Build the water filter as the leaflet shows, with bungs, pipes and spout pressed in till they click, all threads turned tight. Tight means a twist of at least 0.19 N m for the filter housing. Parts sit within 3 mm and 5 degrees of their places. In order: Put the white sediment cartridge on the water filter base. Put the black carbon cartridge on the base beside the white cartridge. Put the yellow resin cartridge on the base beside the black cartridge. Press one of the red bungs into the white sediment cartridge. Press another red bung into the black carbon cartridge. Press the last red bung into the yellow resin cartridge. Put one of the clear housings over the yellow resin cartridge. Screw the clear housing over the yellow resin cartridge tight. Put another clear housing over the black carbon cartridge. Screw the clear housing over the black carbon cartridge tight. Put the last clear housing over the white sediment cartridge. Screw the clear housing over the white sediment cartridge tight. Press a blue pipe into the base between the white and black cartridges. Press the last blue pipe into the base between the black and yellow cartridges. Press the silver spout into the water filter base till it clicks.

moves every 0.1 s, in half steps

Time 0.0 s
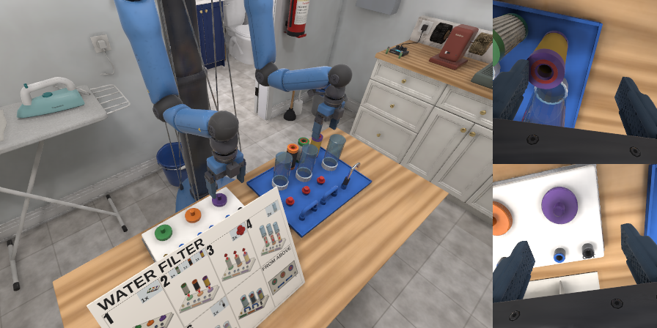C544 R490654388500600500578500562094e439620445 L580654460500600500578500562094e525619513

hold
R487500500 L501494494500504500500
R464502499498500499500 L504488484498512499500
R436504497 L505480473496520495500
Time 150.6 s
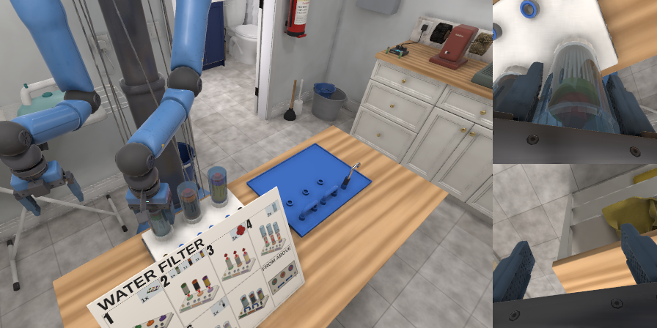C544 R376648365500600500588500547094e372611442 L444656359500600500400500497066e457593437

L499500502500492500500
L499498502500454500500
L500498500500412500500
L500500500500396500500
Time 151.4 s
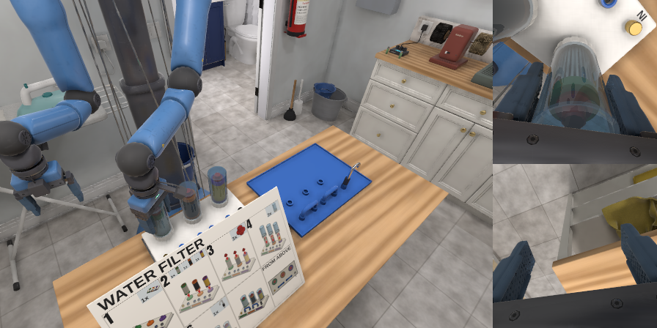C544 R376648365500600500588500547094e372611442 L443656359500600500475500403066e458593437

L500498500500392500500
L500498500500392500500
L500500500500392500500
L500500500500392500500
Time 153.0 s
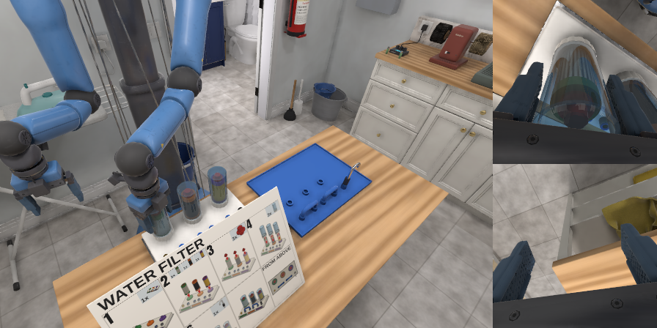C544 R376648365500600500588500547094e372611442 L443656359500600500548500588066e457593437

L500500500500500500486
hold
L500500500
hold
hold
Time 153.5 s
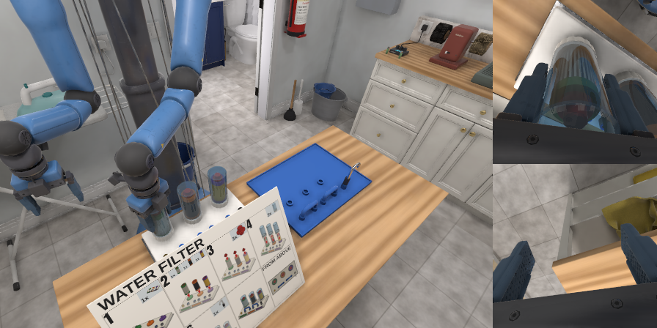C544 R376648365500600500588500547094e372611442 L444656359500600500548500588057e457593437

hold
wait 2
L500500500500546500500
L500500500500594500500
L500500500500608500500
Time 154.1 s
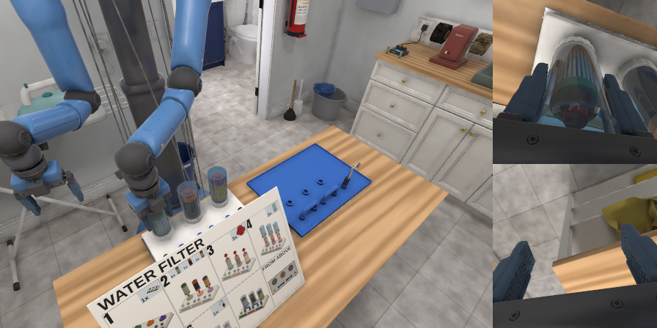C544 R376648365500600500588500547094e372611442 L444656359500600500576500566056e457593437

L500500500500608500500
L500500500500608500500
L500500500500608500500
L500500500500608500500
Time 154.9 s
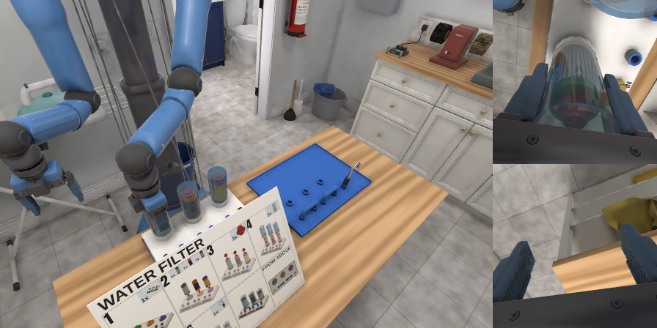C544 R376648365500600500588500547094e372611442 L443656359500600500558500419056e458593438

L500500500500608500500
L500500500500610500500
L500500500500608500500
L500500500500608500500
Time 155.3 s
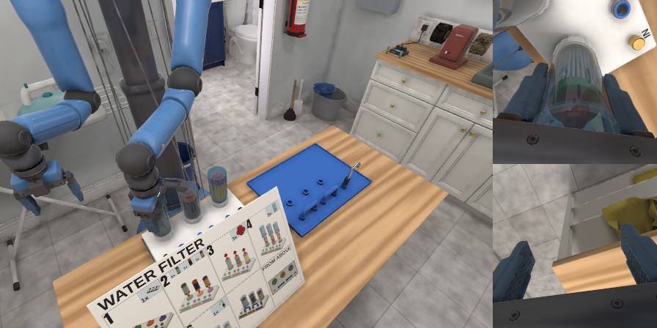C544 R376648365500600500588500547094e372611442 L443656359500600500479500402056e458593438

L500500500500608500500
L500500500500608500500
L500500500500608500500
L500500500500608500500
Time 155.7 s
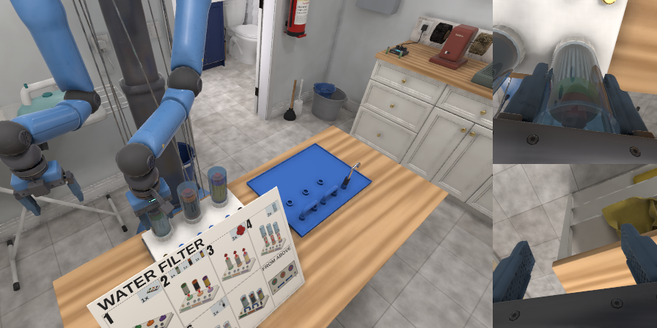C544 R376648365500600500588500547094e372611442 L443657359500600500413500450056e458593437

L500500500500602500510
L500500500500562500500
L500500500500520500500
hold
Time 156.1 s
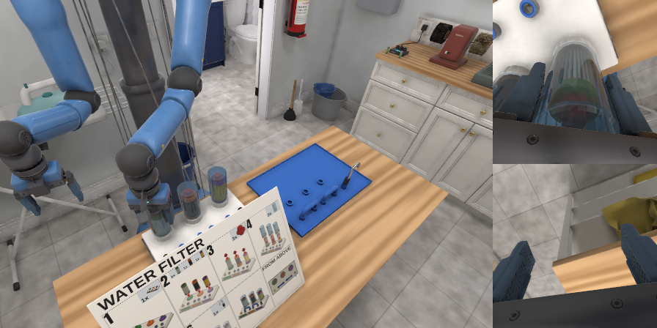C544 R376648365500600500588500547094e372611442 L443657359500600500400500497062e457593437

L500500500500492500500
L500500500500454500500
L500498500500412500500
L500498500500394500500
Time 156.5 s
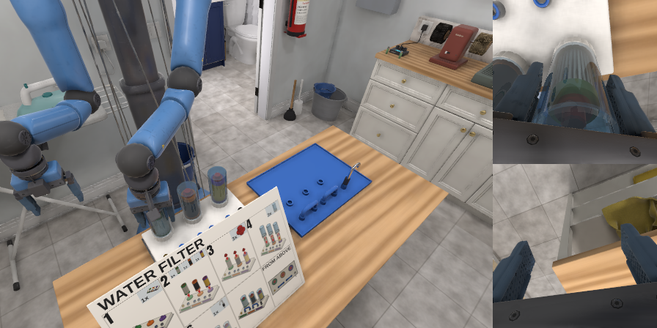C544 R376648365500600500588500547094e372611442 L443657359500600500407500463066e457593437

L499500502500392500500
L499500502500392500500
L500500500500392500500
L500500500500392500500
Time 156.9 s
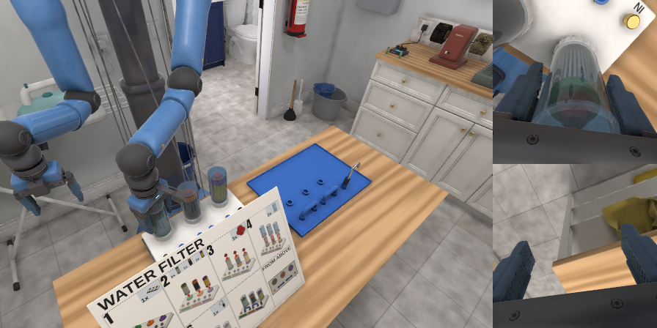C544 R376648365500600500588500547094e372611442 L443657359500600500456500410066e458593438

L502500501500392500500
L500500500500392500500
L500498500500392500500
L500498500500392500500
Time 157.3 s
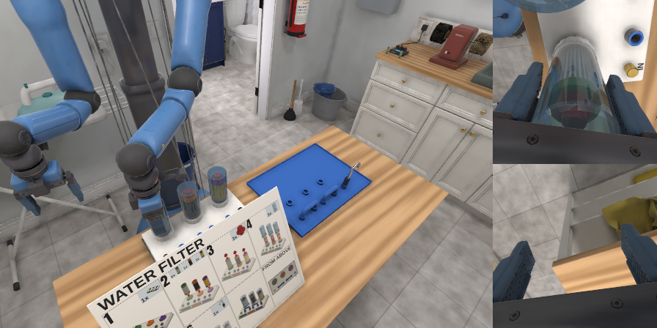C544 R376648365500600500588500547094e372611442 L443657359500600499546500411066e457594438

L499500502500392500500
L500500500500392500500
L500500500500392500500
L500498500500392500500
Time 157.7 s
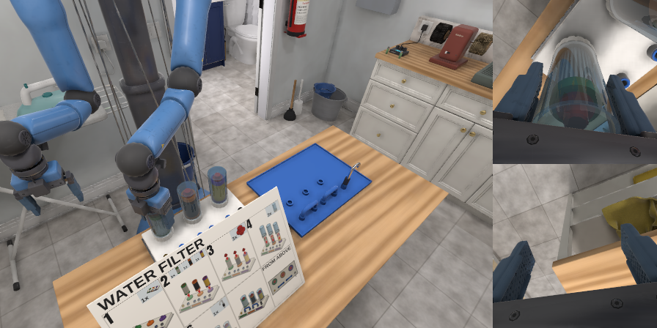C544 R376648365500600500588500547094e372611442 L443657359500600499597499475066e457593438

L499500502500392500500
L500500500500392500500
L502500501500392500500
L500498500500392500500
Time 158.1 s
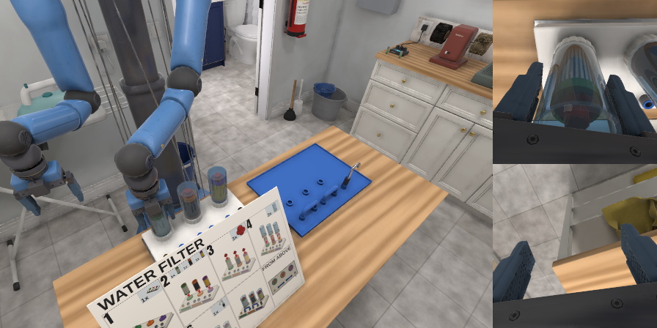C544 R376648365500600500588500547094e372611442 L444657359501600500584499555066e457593437

L500500500499398502500
L500500500499438502500
L499500502500480500500
L499498502
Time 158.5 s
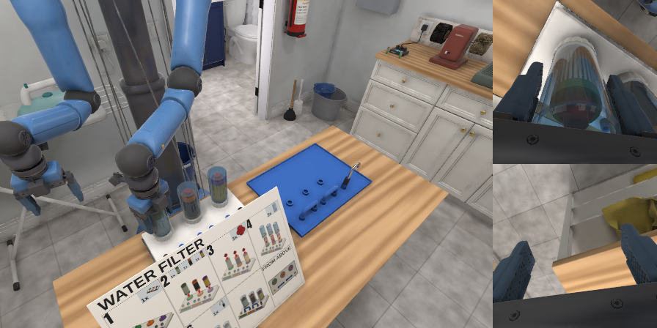C544 R376648365500600500588500547094e372611442 L443657359500600500548500588066e457593437

L500498500500500500486
hold
L500500500
hold
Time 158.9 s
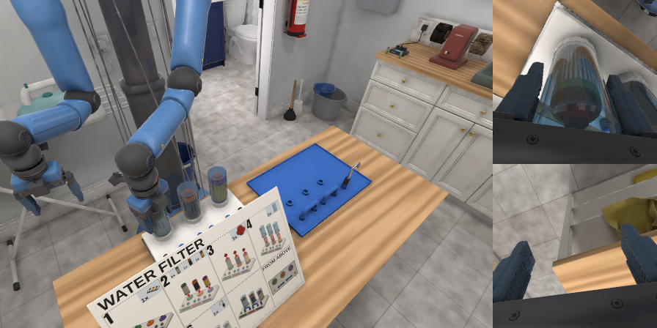C544 R376648365500600500588500547094e372611442 L443657359500600500548500588058e457593437

hold
hold
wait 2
L500500500500546500500
L500500500500592500500
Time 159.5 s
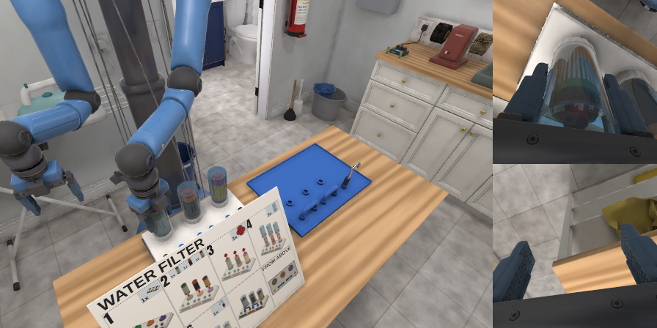C544 R376648365500600500588500547094e372611442 L444657359500600500560500580056e457593437

L500500500500608500500
L500500500500608500500
L500500500500608500500
L500500500500608500500
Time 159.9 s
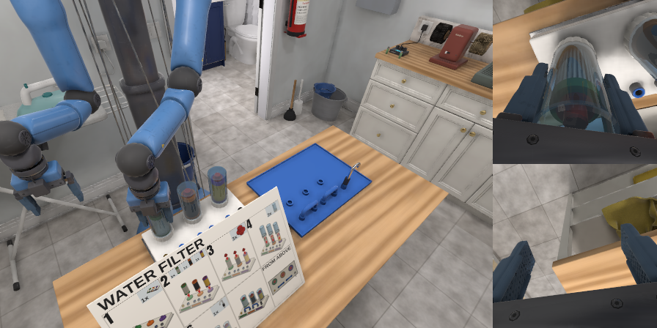C544 R376648365500600500588500547094e372611442 L444657359500600500600500510056e457593437

L500500500500608500500
L500500500500610500500
L500500500500610500500
L500500500500608500500
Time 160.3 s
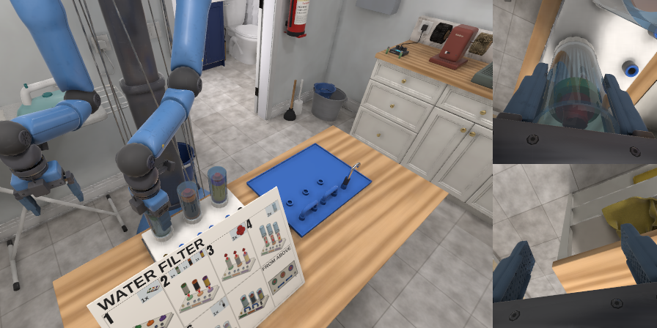C544 R376648365500600500588500547094e372611442 L444657359500600500573500432056e457593438

L500500500500608500500
L500500500500608500500
L500500500500608500500
L500500500500608500500
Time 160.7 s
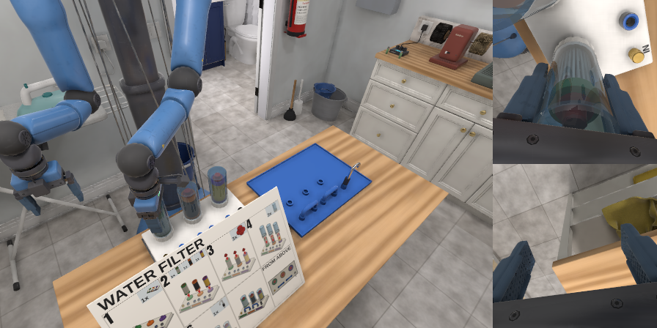C544 R376648365500600500588500547094e372611442 L443657359500600500499500400056e457593438

L500500500500608500500
L500500500500608500500
L500500500500608500500
L500500500500608500500
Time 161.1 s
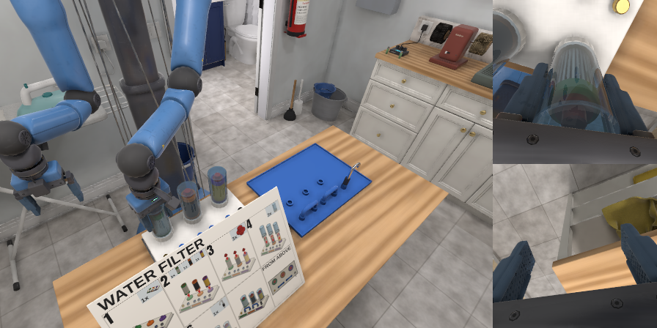C544 R376648365500600500588500547094e372611442 L443657359500600500433500426056e457593437

L500500500500608500500
L500500500500600500510
L500500500500562500500
L500500500500522500500
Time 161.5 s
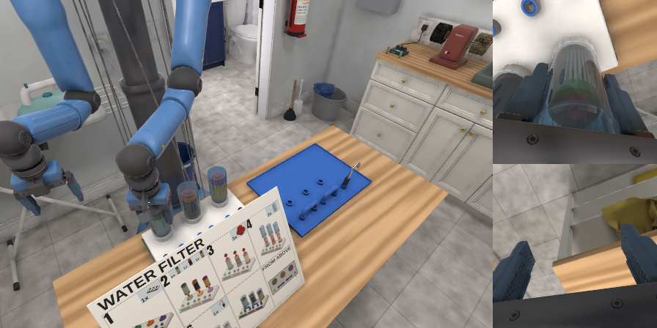C544 R376648365500600500588500547094e372611442 L443657359500600500400500495056e457593437

hold
hold
hold
L500500500500492500500
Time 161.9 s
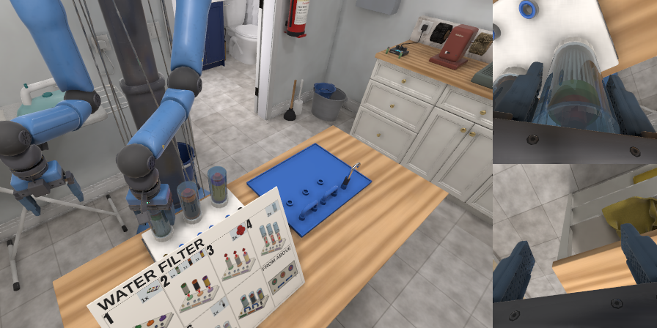C544 R376648365500600500588500547094e372611442 L443657359500600500400500497066e457593437

L500500500500456500500
L499498502500418500500
L499498502500402500500
L500500500500400500500
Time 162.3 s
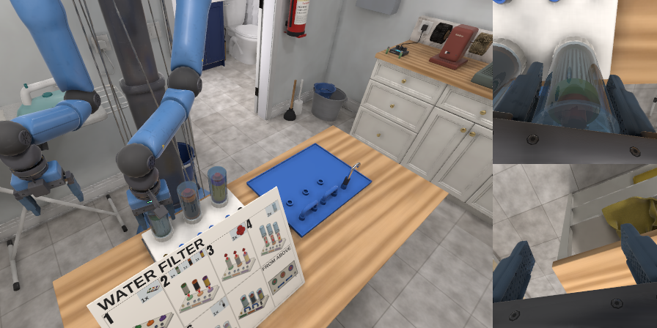C544 R376648365500600500588500547094e372611442 L443657359500600500415500447066e457593437

L500500500500400500500
L500500500500398500500
L500500500500398500500
L500500500500400500500
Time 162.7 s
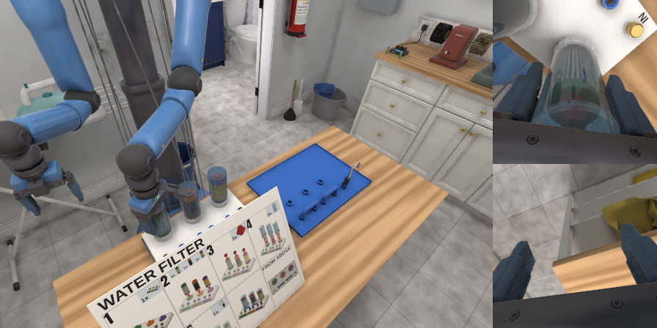C544 R376648365500600500588500547094e372611442 L443657359500600500477500403066e457593438

L500500500500400500500
L499500502500398500500
L499498502500398500500
L502498501500400500500
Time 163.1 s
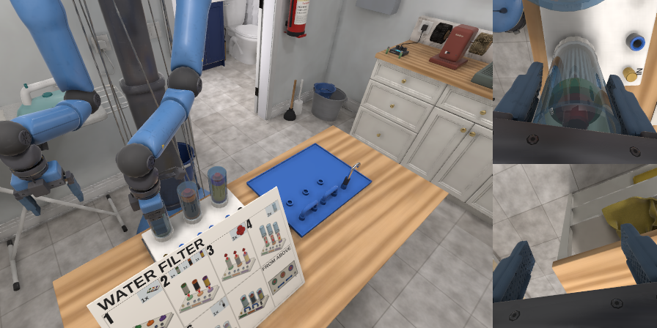C544 R376648365500600500588500547094e372611442 L443657359500600500552500415066e457594438

L502500501500400500500
L500500500500398500500
L500500500500398500500
L500498500500398500500
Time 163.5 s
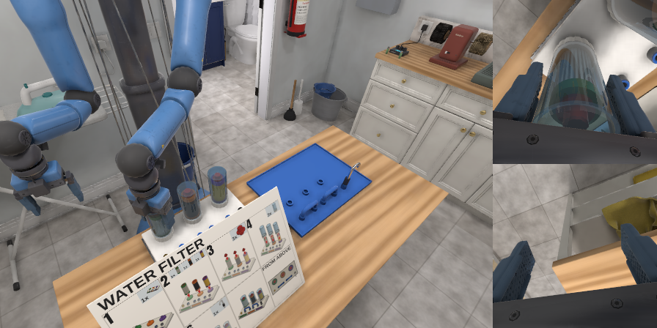C544 R376648365500600500588500547094e372611442 L444657359500600500597499476066e457593438

L500498500500398500500
L500500500500400500500
L500500500500400500500
L500500500500400500500
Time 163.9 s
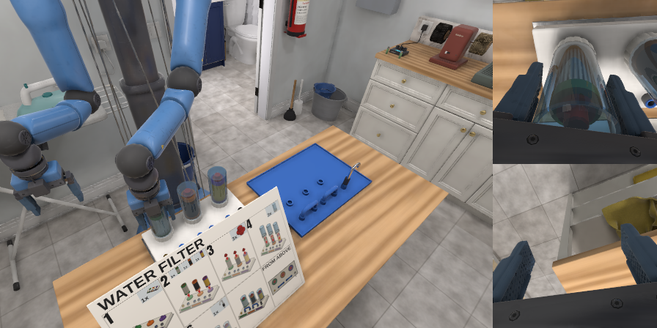C544 R376648365500600500588500547094e372611442 L444657359501600500586499551066e457593437

L499500502500398500500
L500498500500398500500
L500498500500400500500
L500500500498400499500
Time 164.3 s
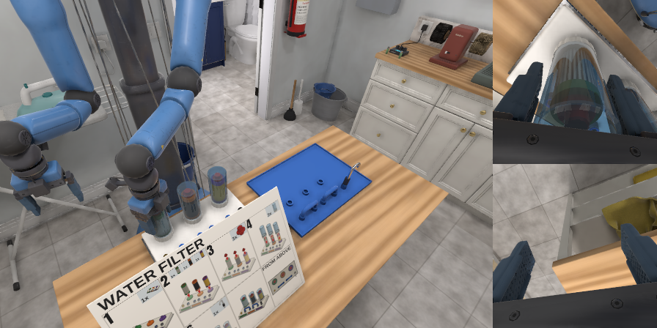C544 R376648365500600500588500547094e372611442 L444657359500600501525499597066e457593437

L500500500498398499500
L499498502500398500500
L499498502500398500500
L500500500500400500500
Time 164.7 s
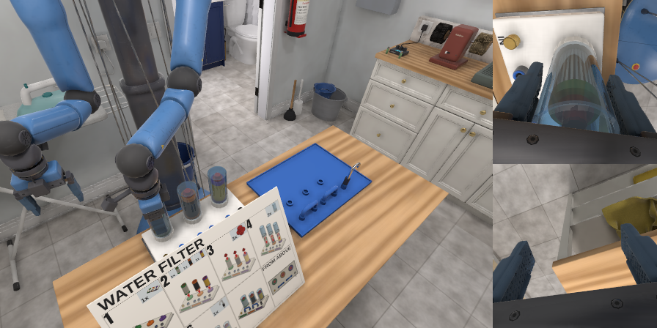C544 R376648365500600500588500547094e372611442 L443657359500600501449500586066e457593437

L500500500500400500500
L500500500500406500500
L500500500498442499500
L500500500498480499500
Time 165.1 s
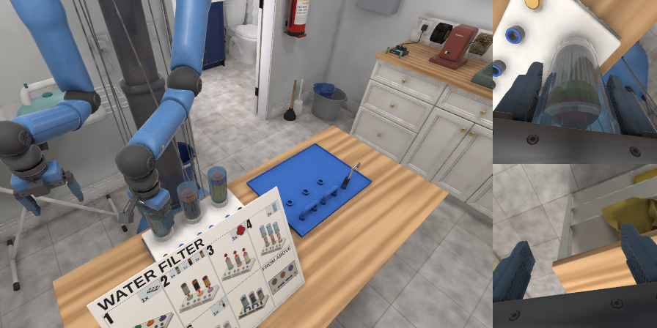C544 R376648365500600500588500547094e372611442 L443657359500600501409500541066e457593437

hold
L500500500500500500486
hold
hold
hold
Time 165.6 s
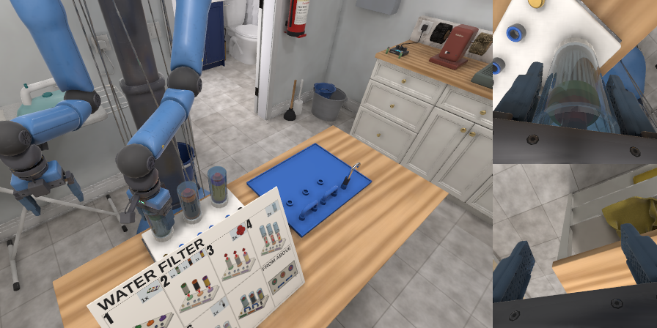C544 R376648365500600500588500547094e372611442 L443657359500600500407500537064e457593437

hold
hold
L499498502
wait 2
L499498502500544500500
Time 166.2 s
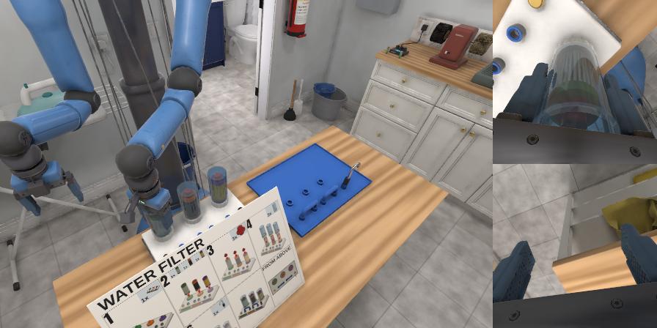C544 R376648365500600500588500547094e372611442 L443657359500600500407500537057e457593437

L499498502500588500500
L499498502502600501500
L501498503502600501500
L502498501500600500500
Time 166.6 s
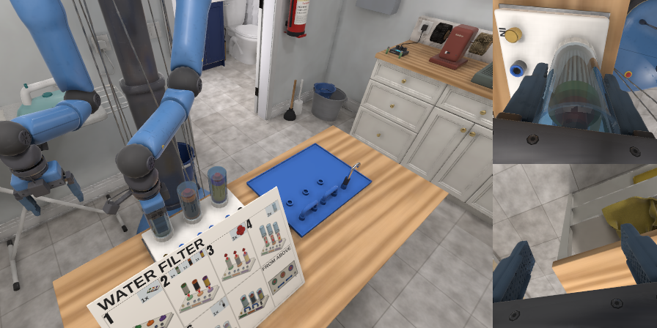C544 R376648365500600500588500547094e372611442 L443657359500600500455500589057e457593437

L502498501500600500500
L502498501500600500500
L502498501500600500500
L502498501500602500500
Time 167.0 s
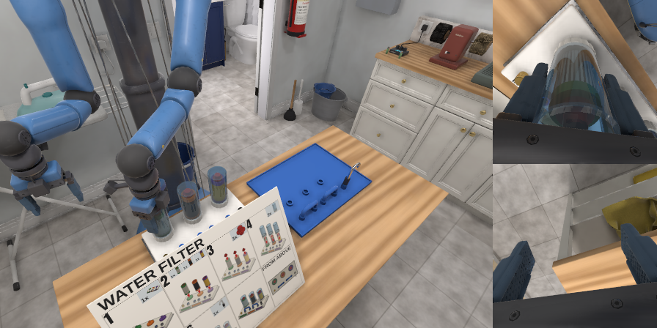C544 R376648365500600500588500547094e372611442 L443657359500600500530500595057e457593438

L500498500500602500500
L500498500500600500500
L500498500500600500500
L500498500501600498500
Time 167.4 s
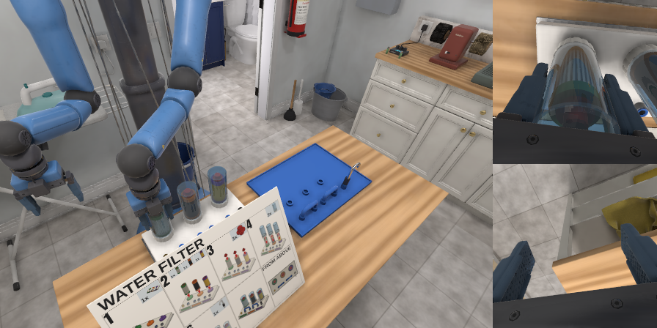C544 R376648365500600500588500547094e372611442 L443658359500600500588500547057e457593438

L501498498501600498500
L501498498500602500500
L501498498500602500500
L501498498500600500500
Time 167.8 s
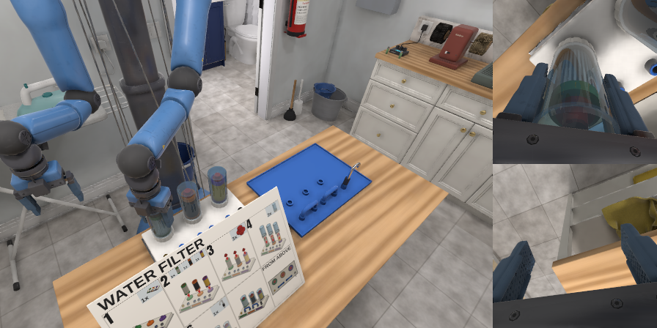C544 R376648365500600500588500547094e372611442 L444658359500600500596500471057e458593437

L501500498500600500500
L500500500500600500500
L500500500500600500500
L498500499500602500500
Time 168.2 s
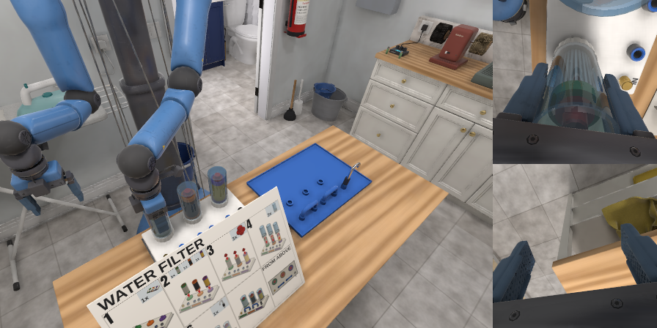C544 R376648365500600500588500547094e372611442 L444658359500600500548500412057e458593437

L498500499500600500500
L498498499500588500500
L498498499500576500500
L498498499500564500500
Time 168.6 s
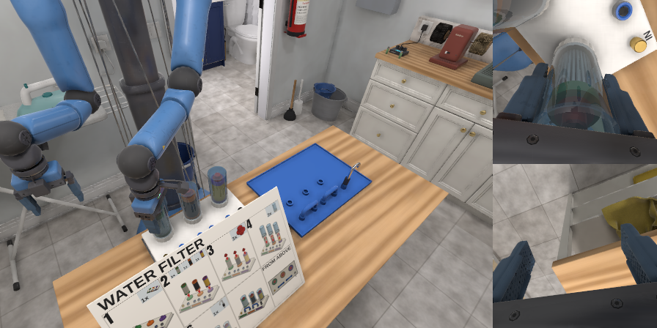C544 R376648365500600500588500547094e372611442 L444658359500600500482500402057e457593437

L498498499500552500500
L498498499500542500500
L500498500500532500500
L500498500500518500500
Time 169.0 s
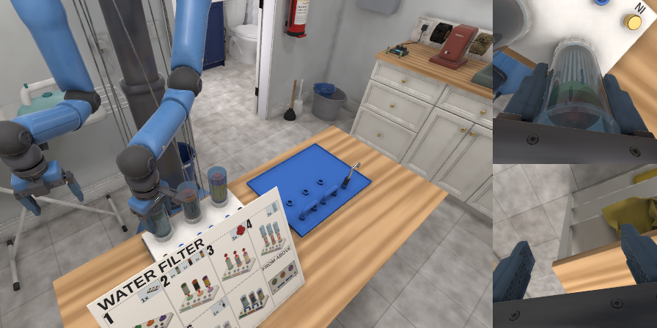C544 R376648365500600500588500547094e372611442 L444658359500600500454500411057e457593437

hold
L500498500
hold
L500498500500506500513
L500500500
hold
